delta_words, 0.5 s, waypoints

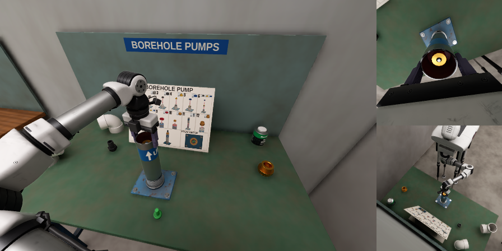R -161 371 407, 0 100 0, 93 0 -36, 75. Base. Head 5 36. Camera 647, 0 59 81, 100 0 0

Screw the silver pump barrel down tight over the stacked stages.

R right 2 away 3 cw 62 tipleft 1 close 11 B500500500
